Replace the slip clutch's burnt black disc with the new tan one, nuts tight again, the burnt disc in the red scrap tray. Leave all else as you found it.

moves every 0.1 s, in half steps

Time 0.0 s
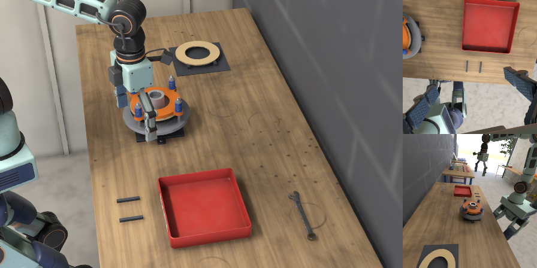C539 R457740563500600500551499414138e373657585

hold
B502498496
B506492486
B511485474
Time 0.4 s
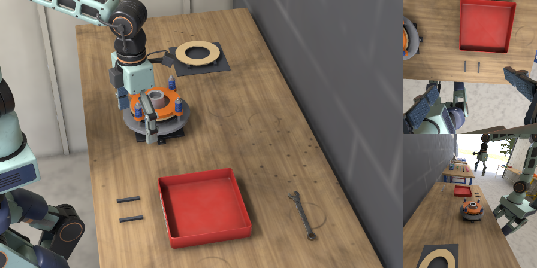C539 R459739559501600499548499412138e375657584

B516477462
B520472453
B522468446
B523467444
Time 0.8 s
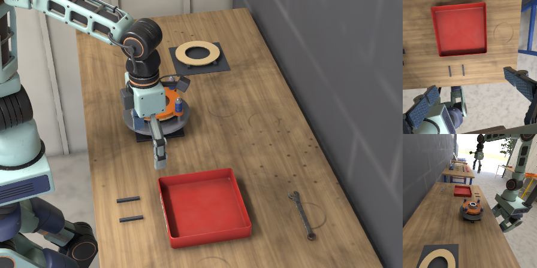C539 R467740537500600500535499406138e387657575

B522468446
B520471450
B517475457
B513481467
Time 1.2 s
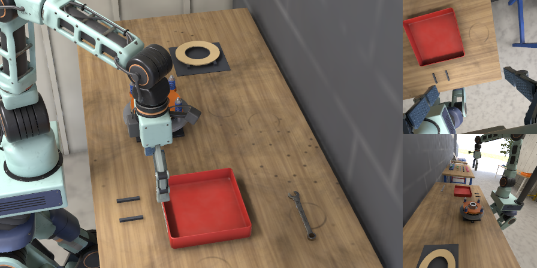C539 R472740514500600500521500402138e398657563

B509488479
hold
hold
hold
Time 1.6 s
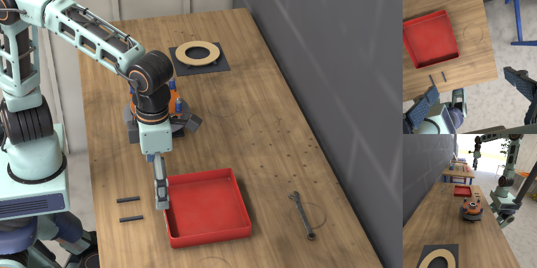C539 R472740511500600500518500402138e401657560

hold
hold
hold
R513502506500506500497
R531506513500514500487
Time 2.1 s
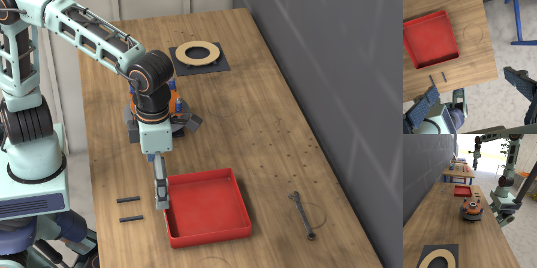C539 R473740511500600499517499401138e401657559

R561510526500526500500
R586514538500536500482
R601518545500542500500
R602518547500546500485
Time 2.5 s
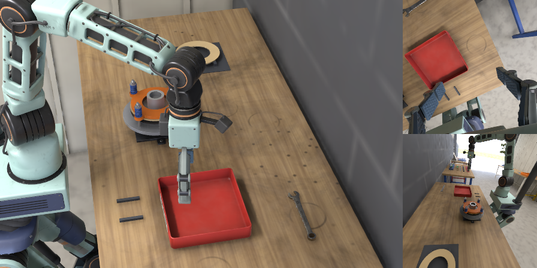C539 R490743518500600500491500400115e410660551

R601518545500546498500
R603518545500544498485
R601518543500544498500e579540478
R601518543500546498486
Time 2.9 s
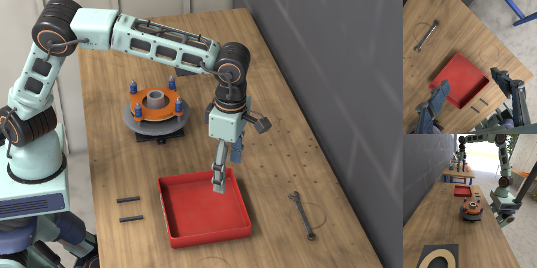C539 R513746528499600500458499409095e428668545

R599516543500546498500
R601516545500544498485
R603518545500544498500
R603520545500546498485
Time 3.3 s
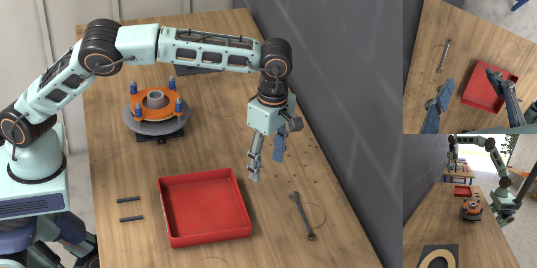C539 R535750538499600500430499429074e449682548

R594524540500544498500
R586532536500544498491
R570548528500542498500
R553564521500538498500
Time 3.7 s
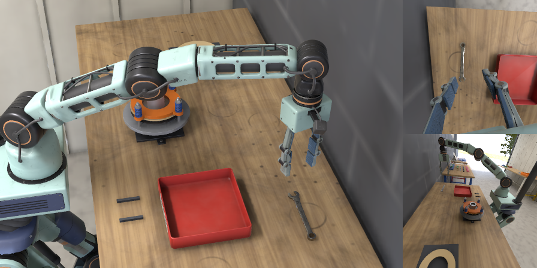C539 R553757546499600500410499456060e468704556

R535578512500534498500
R519586507500530498500
R509572503500524498500
R502550500500516498500
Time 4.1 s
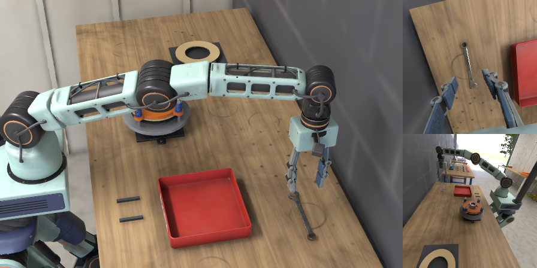C539 R558775548499600500403499478060e472710557

R500524500
hold
hold
hold
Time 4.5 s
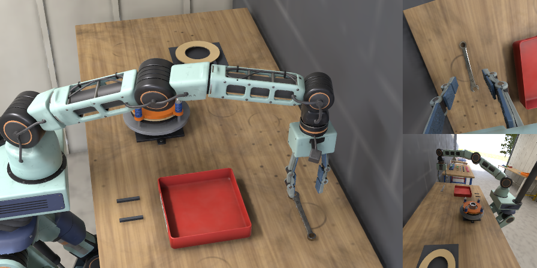C539 R558778548500600500402500481060e471709556

R502514500500500500491
R500530500500502500470
R500550502
R501560504500504500473e504512489
